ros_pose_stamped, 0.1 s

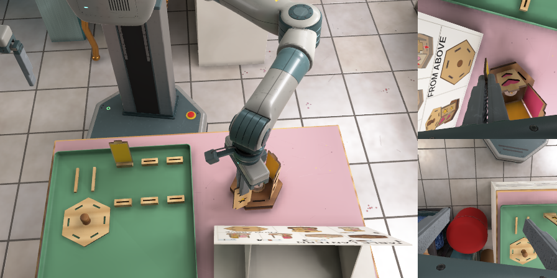R 495 -168 1148, 0 0 -100, 0 100 0, 128. L 672 463 1003, 0 0 -100, -85 -53 0, 3. Base. Camera 1227 446 2055, -55 -7 -83, -11 99 -1
right_pose: {position: {x: 0.4948, y: -0.1676, z: 1.1484}, orientation: {x: 0.000, y: -1.000, z: 0.000, w: 0.001}}
right_gripper: {position: 0.1280}
left_pose: {position: {x: 0.6724, y: 0.4630, z: 1.0028}, orientation: {x: 0.875, y: -0.484, z: 0.000, w: 0.001}}
left_gripper: {position: 0.0031}
base: {forward: 0.0000, left: 0.0000, turn_left: 0.000}

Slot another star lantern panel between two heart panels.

right_pose: {position: {x: 0.4947, y: -0.1676, z: 1.1485}, orientation: {x: 0.000, y: -1.000, z: 0.000, w: 0.001}}
left_pose: {position: {x: 0.6517, y: 0.5004, z: 0.9892}, orientation: {x: 0.791, y: -0.612, z: -0.002, w: -0.002}}
left_gripper: {position: 0.0000}
